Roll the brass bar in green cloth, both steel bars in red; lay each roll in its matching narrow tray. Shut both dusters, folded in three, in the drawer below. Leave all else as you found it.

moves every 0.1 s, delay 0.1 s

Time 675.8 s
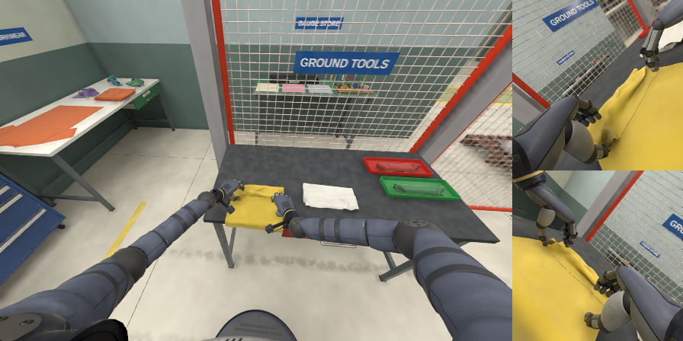C546 R522673363489590542478456587044t516517624i521576626m504576625r487577622l473579609e591595289 L476673382522591534449541424045t515483624i521423625m504423625r487423622l472421609e417617281 E505545

R503505509
R503505507
R502505506t498496501
Re497500501
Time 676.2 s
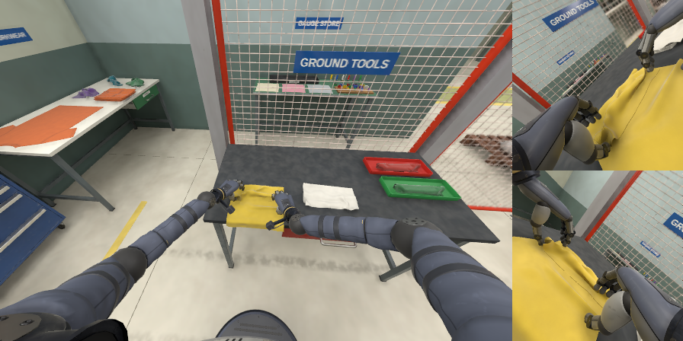C546 R523673366489590542478456587045t515516624i521576626m504576625r487577622l473579609e590595290 L476673382522591534449541424045t515483624i521423625m504423625r487423622l472421609e417617281 E505545

hold
R502505502
hold
Lt500502500
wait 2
R502503500t499497500i500499500m500499500r500499500 L500500501t500501501i500501500r500501500l500501500
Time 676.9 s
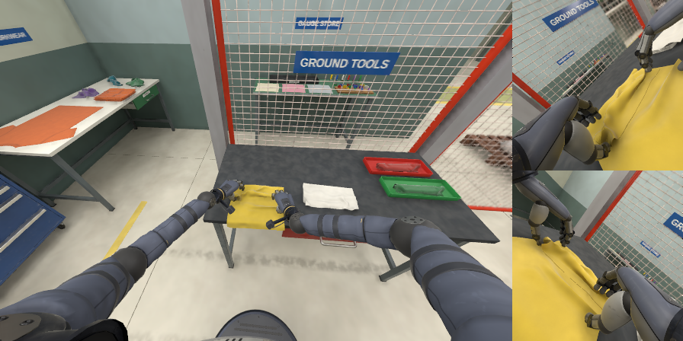C546 R523673366489590542478456587044t515517625i521576626m504576625r487577622l473579609e590594291 L476673382522591534449541424045t515483624i521423625m504423625r487423622l472421609e417617281 E505545

R501496498501500500500t500502500i500498500r500494500l500493500 L500491499t500498500i500502500r500505500l500506500
R501488495t500509499i500495499m500498500 L500482497501498499500t501489499i500506499m500503500
R500483492503500501500t501516497i500492498m500496499r500495500 L499479494502497498500t502480496i500510498m500505499r500504500
R499484488504500501500t500501500i500501500m500499500r500503500l500503500e510495497 L498483489503496498500t500497500i500502500m500501500
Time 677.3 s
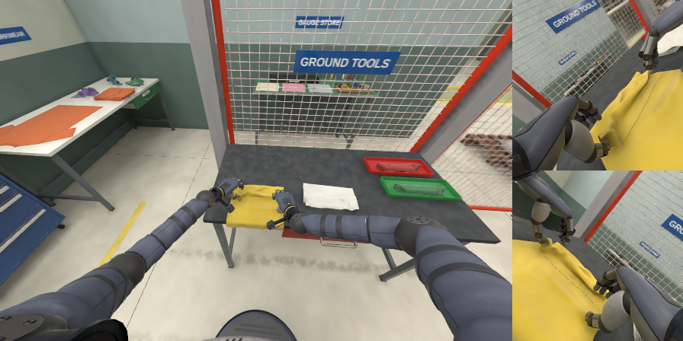C546 R523669364489589544478454586033t515524624i521571625m504574625r487571621l473572609e593593289 L476667380522591536452542423032t516474623i521429625m504426625r487428622l472427609e416619276 E505545

R500490485505501501500i500503501 L496490483505496498500t499507501i500497501m500500501r500497500l500496500
R500495485506501501500 L496496477507496497500t499511502i500494501m500499501l500496500
R501498484506501502500 L495498472508495496500
R502498482506501502500 L494499468507495496500
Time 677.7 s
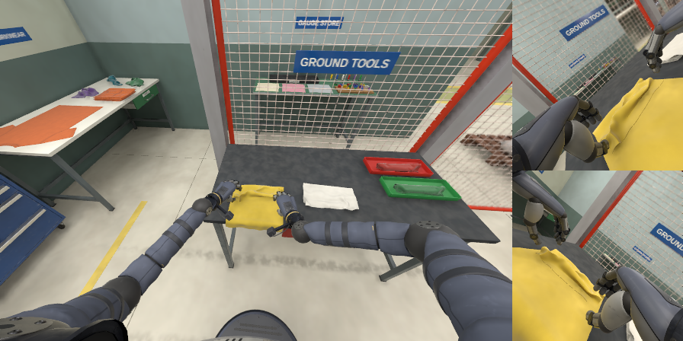C546 R523665357488585552480447582039t515520624i521574626m504574625r487575622l473577609e597594285 L474664371524586546459551425039t515480624i521426625m504426626r487425622l472423609e417626260 E505545

R503499481507501502500 L494499466507495496500
R502500481507501502500e504508490 L494499465507495496500
R501501479507501501500e502508491 L495501467507495497500
R501502478508501501500e502511488 L495503469508496497500
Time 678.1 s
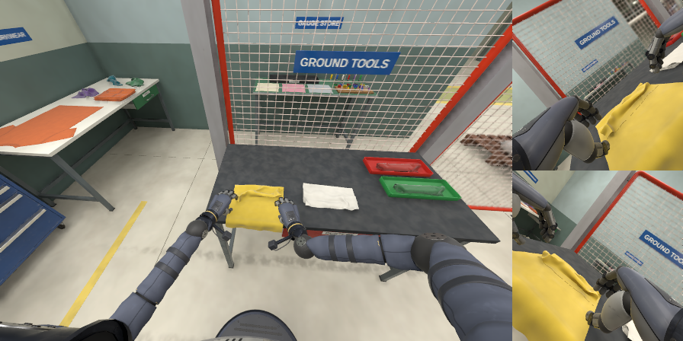C546 R524665349487578561483438576039t515520624i521574626m504574625r487575622l473577609e599598281 L471663356524579556468561428040t515480624i521426625m504426626r487425622l472423609e420631240 E505545

R501504476509501502500e501513486 L496505469509497496500
R500506474509501502500e499514486 L496507468509497496500
R500507474509501502500e497515487 L496509470509497497500
R500509477509501502500 L496511474508497497500
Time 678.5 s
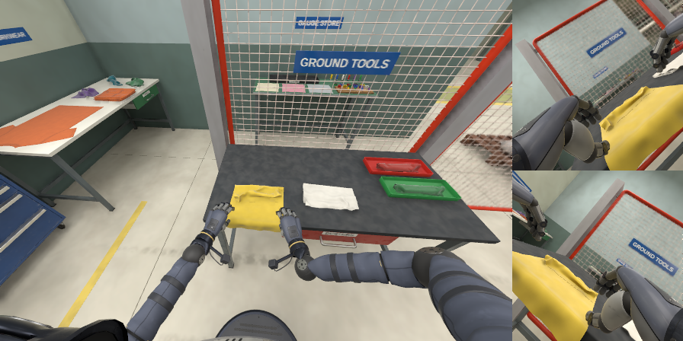C546 R524667338486569571486428567039t515520625i521574626m504574625r487575622l473577609e599605274 L469666343525569568475572436040t515480624i521426625m504426626r487425622l472423609e420630224 E505545

R500514482508501502500 L497515479507497497500
R500518486507500502500 L498520484507498497500
R500519491506500501500 L499520490506499498500
R500518495504500500500 L499518494504499499500
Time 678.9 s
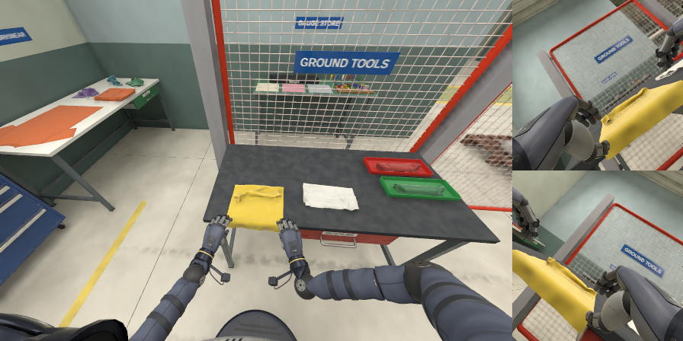C546 R524672332484561578488421560039t515520625i521574626m504574625r487575622l473577609e596610271 L468672336526561575480579442040t515480624i521426625m504426626r487425622l472423609e421629220 E505545

R500511498502500500500 L500511497
hold
hold
hold
R500504500t500496500i500503500m500503500r500503500l500503500 L500503501500500499500t500504500i500497500m500496500r500496500l500496500
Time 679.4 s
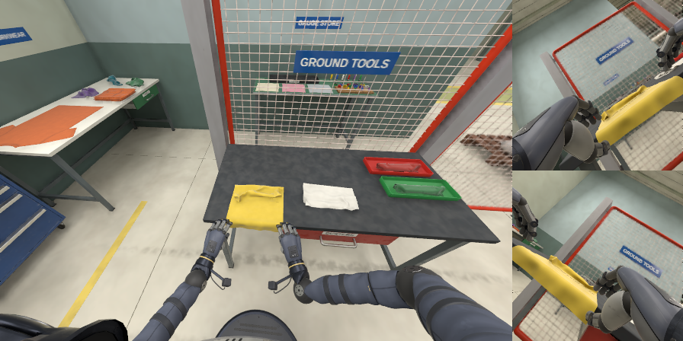C546 R524676331484559580488419557039t515520625i521574626m504574625r487575622l473577609e592613269 L468676335525559577481581444040t515480624i521426625m504426626r487425622l472423609e422630221 E505545

R500507500t500492500i500508500m500508500r500507500l500506500 L500507501t500508500i500493500m500492500r500492500l500493500
R500509501l500506500 L500509502
R501509502l500505500 L501510503
R501508504 L501509504
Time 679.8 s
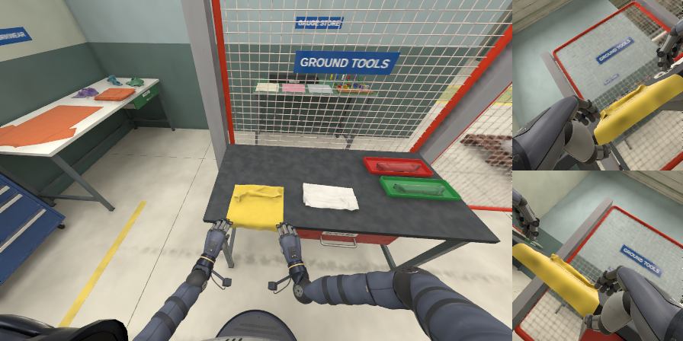C546 R524679332484559580488419557051t515514625i521580626m504580625r487581622l473582609e591614268 L468678335526559577482581444052t515486624i521420625m504419626r487419622l472417609e423630223 E505545

R501507506 L501507506
R500506508 L500506509
R501505510e494499506 L500505511
R501504511 L501504511
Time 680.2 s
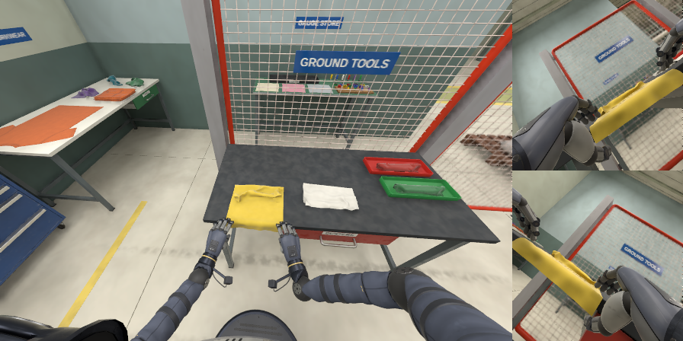C546 R525682334484559580488419557055t515512625i521582626m504582625r487582622l473584609e588616269 L469682338526558577482581445055t515488624i521419625m504418626r487417622l472416609e424631227 E505545

R500503511 L501504510
R500504506 L500504506
R501505502 L500504502
L500503500
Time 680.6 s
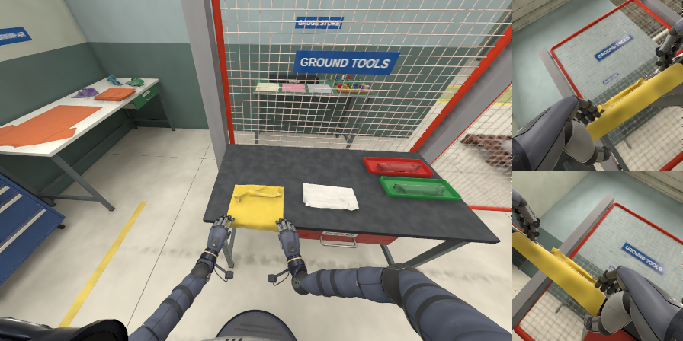C546 R525684338484559580488419557055t515512625i521582626m504582625r487582622l473584609e586616270 L469684342526559577482581444055t515488624i521419625m504418626r487417622l472416609e425632232 E505545

R500501500
L500501500
Ri500499500 Lm500501499
Rm500498500
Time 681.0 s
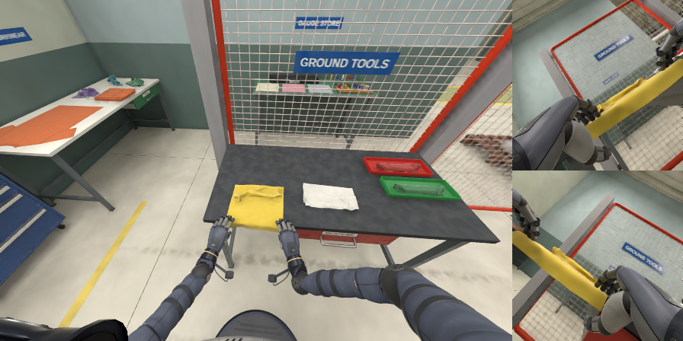C546 R525684339484558580488419557056t515512625i521583626m504583625r487582622l473584609e585616271 L469684342526558577482581445055t515488624i521418625m504417626r487417622l472416609e426632232 E505545

Ri500498499
Lm500502500
hold
hold
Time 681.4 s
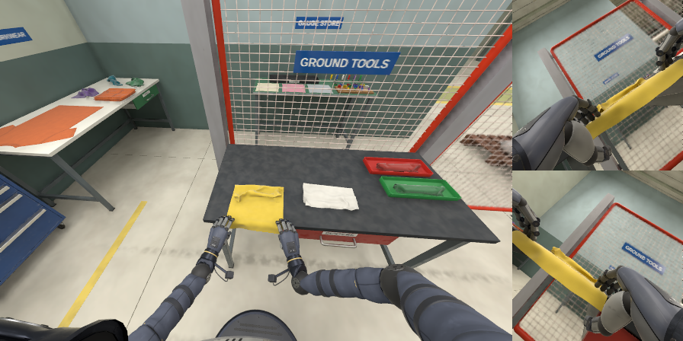C546 R525684339484558580488419557056t515512624i521582625m504583625r487582622l473584609e585616271 L469684342526558577482581445056t515488624i521418625m504417625r487417622l472416609e426632232 E505545

Rm500498500
Ri500498501 Li500501501
hold
Rm500497501
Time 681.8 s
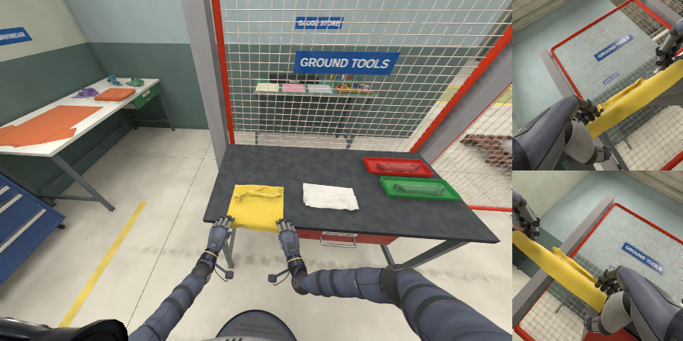C546 R525684339484558580488419557056t515512624i521582625m504583625r487582622l473584609e585616271 L469684342526558577482581445056t515488624i521418626m504418625r487417622l472416609e426632232 E505545

Rm500497500
Lm499502500
Ri499498500 Li500502499
hold
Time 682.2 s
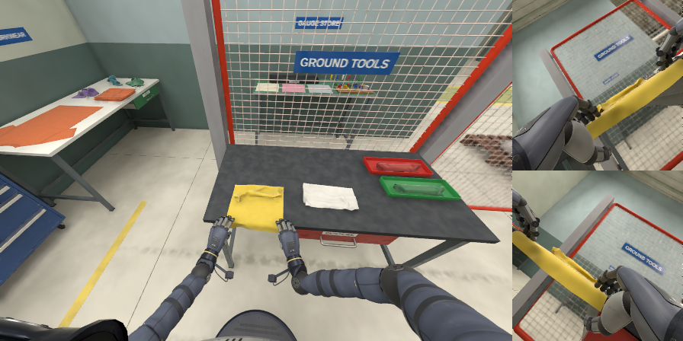C546 R525684339484558580488419557055t515512624i521582626m504582626r487582622l473584609e585616271 L469684342526558577482581445056t515488624i521417626m504418625r487417622l472416609e426632232 E505545

hold
hold
Lm500502500
Li500502500
Ri501498499 Lm501502500
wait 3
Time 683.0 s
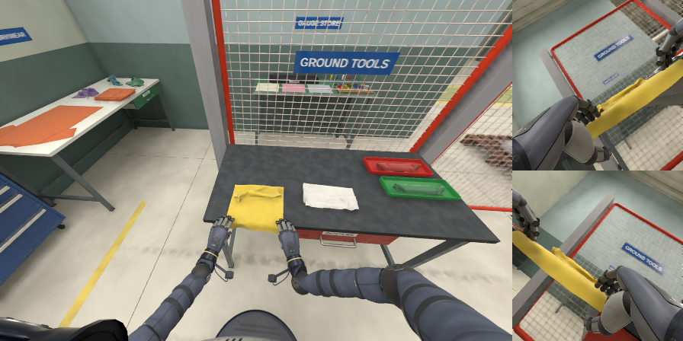C546 R525684339484558580488419557055t515512624i521581625m504582625r487582622l473584609e585616271 L469684342526558577482581445055t515488624i521418625m504418625r487417622l472416609e426632232 E505545

hold
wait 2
Ri500499501
hold
R500502502 L500502502
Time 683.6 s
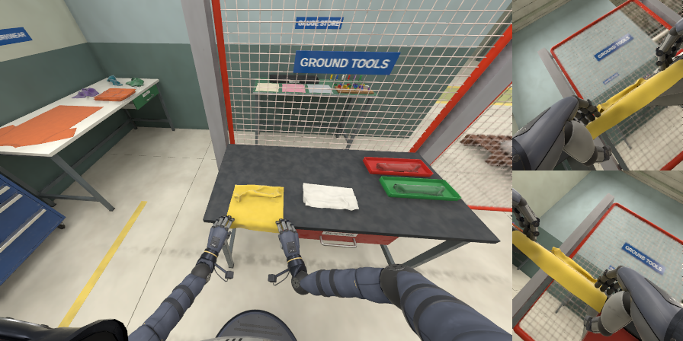C546 R525684339484558580488419557055t515512624i521582625m504582625r487582622l473584609e585616271 L469684342526558577482581445055t515488624i521418625m504418625r487417622l472416609e426632232 E505545

R500503504m499497499 L501502504
R500502505 L501502505i500502501
R501502507 L501502507
R501502509499500500500i499498500m500497500 L500502508
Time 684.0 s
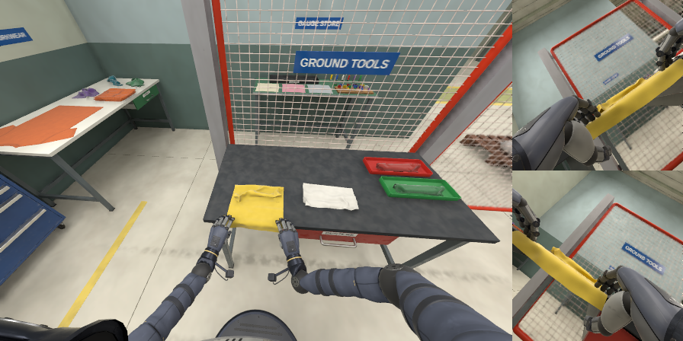C546 R525684340484558580488419557055t515512624i521582626m503582625r487582622l473584609e584616272 L469684344526558577482581445055t515488624i521418626m504418625r487417622l472416609e426632235 E505545

R501502508 L500502508m500503501
R501502506 L501502507
R501502505i500498499 L501502505i500503499
Rm501497500
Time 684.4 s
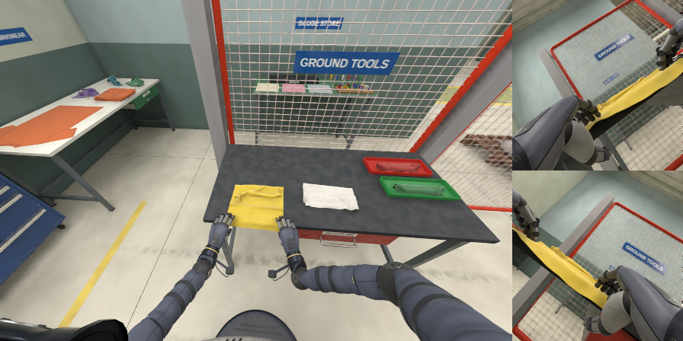C546 R525684342484558580488419557055t515512624i520582626m503582625r487582622l473584609e584616272 L469684346526558577482581445055t515488624i521418626m504418626r487417622l472416609e426632236 E505545

Lm499503499
Rm501497501
hold
L500502501
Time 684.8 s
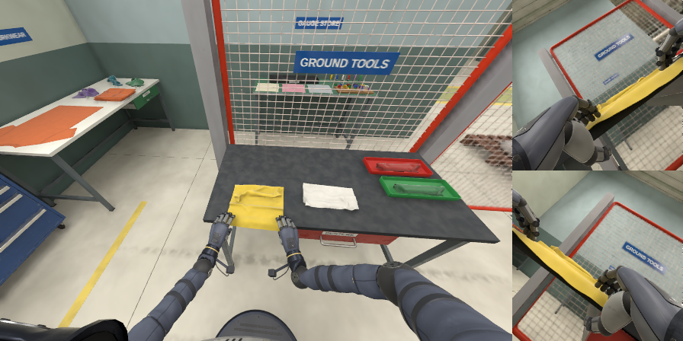C546 R525684343484558580488419557055t515512624i521582625m504582625r487582622l473584609e584616272 L469684347526558577481581445055t515488624i521419625m504418626r487417622l472416609e426632237 E505545

Rm500497500
Rt500503500i500496501m500498500r500497500l500497500 Lt500496500i500504500m500505499r501503500l500504500
R500500500500500500500t500512500i500488501m500499500r500488500l500489500 L500500500500500499500t500488500i500512500m500513500r501512500l500512500
R499497499501500500500l500489500 L500497499501500499500t500488500l500512500
R498495498502500501500t500511500i500495500r500489500l500489500 L499495497502500499500t500489500i500512500m500509500r500511500l500505500
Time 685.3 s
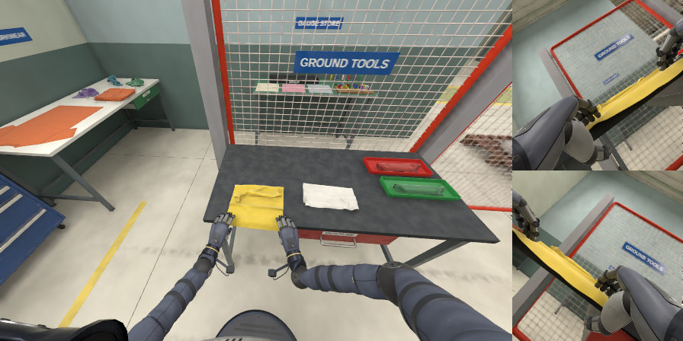C546 R525684343484558580489418557051t515515625i521580626m504582626r487578622l473581609e584616272 L469684347526558577482582445049t515485624i521421625m504421625r488421622l472421609e426632237 E505545

R499494497503500501500t501506499i500495499m500494499r500498500l500498500 L499495496502500499500t500494499i500504499m501503499r500504500l500503500
R499494496504500501500t502517495i500489497m500489498r500499500l500498500 L500494497503500499500t500501500i500503500m501504499r500502500l500503500
R499494497504500501500t503528490i500482495m500486497r500499500 L500494497504500499500t500496499i500504499r500505500l500506500
R499495498504500500500t503526490i500484496m500489498l500498500 L500495497504500499500t501484496i500510498m500506498
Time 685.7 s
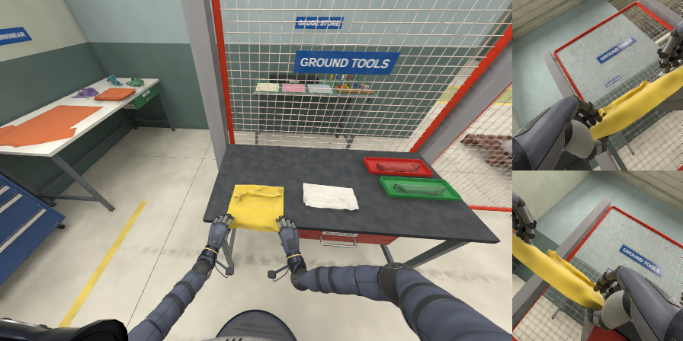C546 R525681341483553583490416553025t516531623i521568624m504574624r487570622l473572609e584616271 L469681345527554580483584449031t515475624i521430625m504429625r488431622l472429609e426632234 E505545

R499495499504500500500t501515495i500492498m500493499r500496500l500496500 L500496498504500499500t500499500i500501500m500501500r500502500l501502500
R500496501503500501500t499504500i500498501r500495500l500495500 L500497499503500499500t501490497i500505499m500504499r500502500l501502500
R500498501502500501500t499503500i500496499m500497500r500495500l500495500 L501498500502500499500t499508502i500496501m500500501r500497500l500498500
R500499501502500500500t499500501i500497500m500498501r500495500l500495500 Li500498501
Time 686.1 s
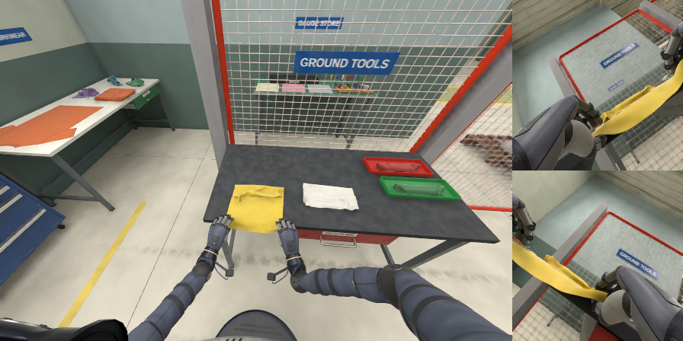C546 R524679340483550585491413549002t518545619i521560623m504565623r487565622l473567609e584617271 L469679344528549583484587453017t516467622i521436624m504433624r488435622l473433609e426632234 E505545

Rt499496502i500499500l500496500 Ll500497500
Rt498493503i500501501m500500501r500497500
Rt498492503l500498500
Rt498493503i500502501m500501501r500498500l500498500
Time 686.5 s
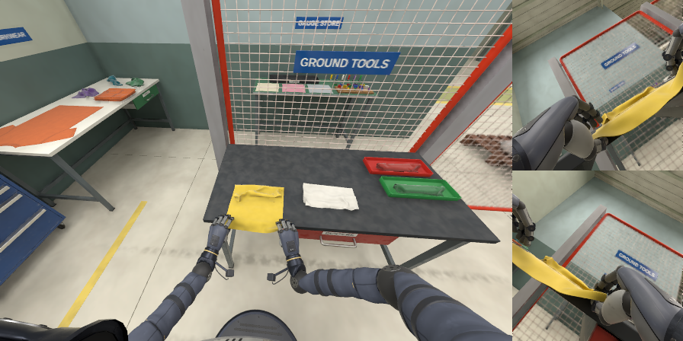C546 R524679340483548586490413547005t517541621i521559624m504563624r487561622l473563609e583617271 L469679344528549583485587454025t515473624i521433626m504433625r488432622l473430609e426632234 E505545

Rt498484503i500508501m500504501r500507500l500507500
Rt499483503i500507501r500508500
R500500501t499487502
R500498500t500497500 L500498500
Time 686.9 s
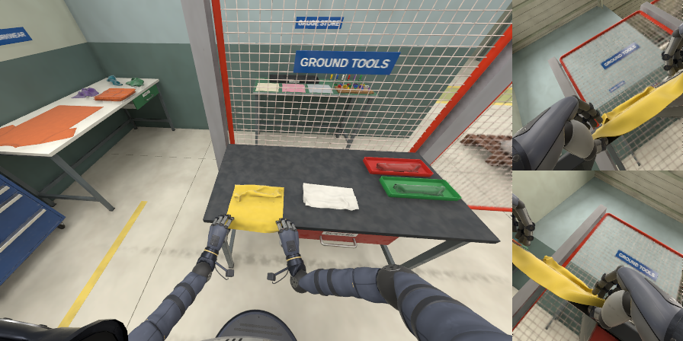C546 R524679340483548586490413547026t515525625i521566625m504567625r487566622l473568610e583617270 L469679344528549583485587454026t515473624i521433626m504433625r488432622l473430609e426632234 E505545

R500495500t500502499 L500495500501500499500
R500492501501500500500 L499492500
R500491501t500502500 L500491501501500500500
R500492501 L500493501
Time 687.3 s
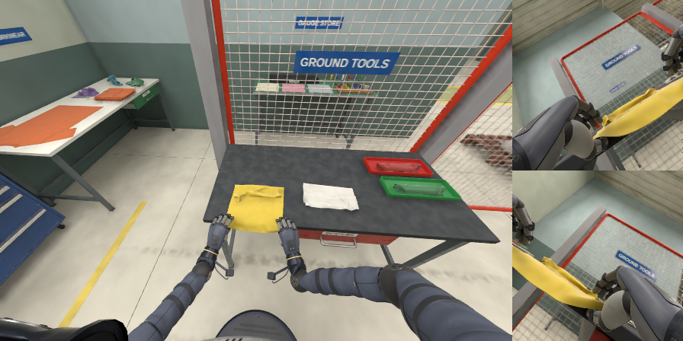C546 R524676341483548586490412547027t515525624i521567625m504567625r487568622l473570609e585616271 L469676344528548583485588455026t515473624i521433626m504433625r488432622l473430609e425632233 E505545

R500494501501500501500 L500494501
Re500497503
L500499500
R500500500
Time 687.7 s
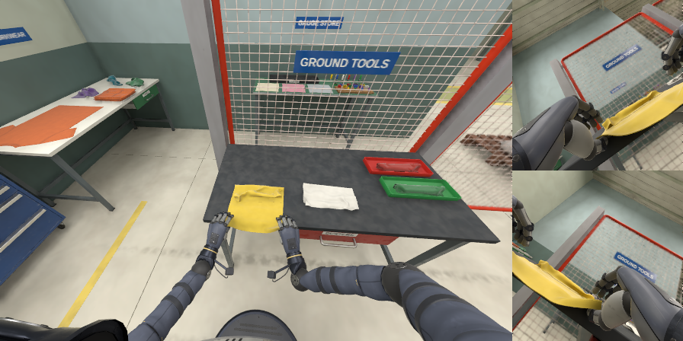C546 R524674341482547587491412546026t515526624i521567625m504567625r487568622l473570609e586615272 L469674345528547583485588455026t515473624i521433626m504433625r488432622l473430609e425632233 E505545

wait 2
R500499499 L500499500
R500499497501500500500 L500498501
R500498495502500500500 L499498501
R500498493502500500500 L499498501
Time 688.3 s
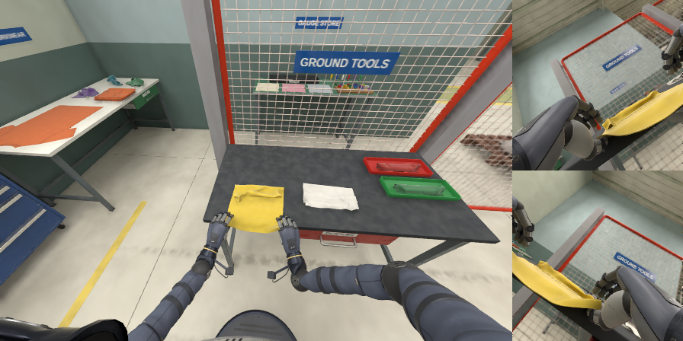C546 R524674340483546587491411545026t515526624i521567625m504567625r487568622l473570609e586615271 L469674345528547583485588455026t515473624i521433626m504433625r488432622l473430609e425632232 E505545

R500498494 L499498500
R500499496501500500500 L500498500
L500499500
R499500499
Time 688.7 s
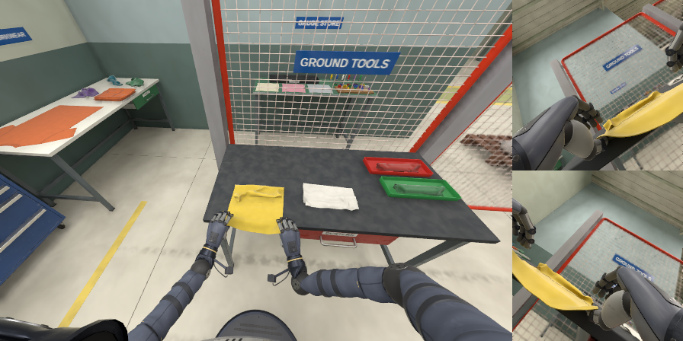C546 R524673338483544588491410543026t515526624i521567625m504567625r487568622l473570609e586615271 L469673345528547583485588455026t515473624i521433626m504433625r488432622l473430609e425632232 E505545

hold
hold
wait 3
R500499500
hold
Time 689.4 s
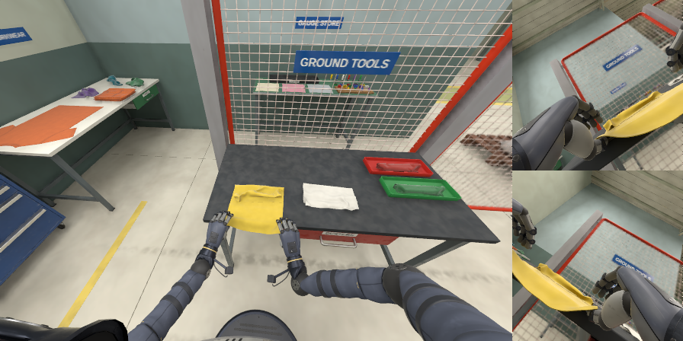C546 R524673338483544588491410543026t515526624i521567625m504567625r487568622l473570609e586615271 L469673345528547583485588455026t515473624i521433626m504433625r488432622l473430609e425632232 E505545

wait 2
Rt500505500i500496500m500495500r500495500l500495500 Lt500496500i500506500m500505500r500505500l500505500
R500501499 L500501499
R500502499t500505500r500495500l500495500 L500502499t500496500i500506500r500506500l500505500
R500502499t500504500i500496500m500495500r500494500l500494500 L500502499t500496500i500506500m500505500r500506500l500505500
